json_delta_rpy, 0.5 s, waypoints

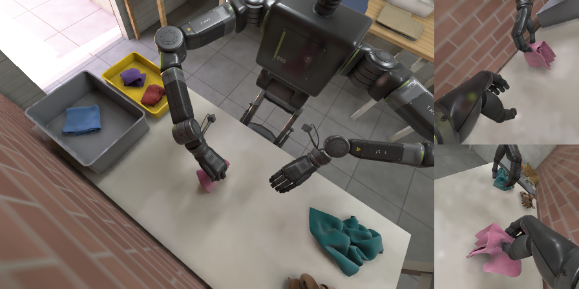R 490 -6 129, 0 6 -100, 1 100 6, 7, tips 15 41 122, 21 64 126, 3 62 125, -13 58 122, -27 59 110. L 377 202 152, 22 -10 -97, -90 37 -24, 49, tips 15 -15 124, 21 -79 125, 4 -80 126, -13 -79 121, -27 -82 109. Base. Camera 719 106 892, -38 -20 -90, -60 80 7

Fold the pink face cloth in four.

{"right": {"position": {"x": 33.2, "y": -47.2, "z": 57.1}, "rotation": {"roll": 4.0, "pitch": 0.2, "yaw": 0.1}, "grip": 0.00, "thumb": {"thumb_x": 3.5, "thumb_y": 25.3, "thumb_z": -12.8}, "index": {"index_x": -0.9, "index_y": -19.4, "index_z": -7.5}, "middle": {"middle_x": 0.9, "middle_y": -9.7, "middle_z": -4.0}, "ring": {"ring_x": -0.2, "ring_y": -0.8, "ring_z": -0.6}, "little": {"little_x": 0.0, "little_y": -1.0, "little_z": 0.0}}, "left": {"position": {"x": 0.2, "y": 0.1, "z": -0.1}, "thumb": {"thumb_x": 0.1, "thumb_y": -0.1, "thumb_z": 0.0}, "index": {"index_x": -0.1, "index_y": 0.6, "index_z": 0.0}, "middle": {"middle_x": 0.0, "middle_y": -0.1, "middle_z": 0.0}, "ring": {"ring_x": 0.1, "ring_y": 0.6, "ring_z": 0.0}, "little": {"little_x": -0.1, "little_y": 0.7, "little_z": 0.0}}, "base": {"forward": -0.1, "left": -0.2, "turn_left": 0.0}}
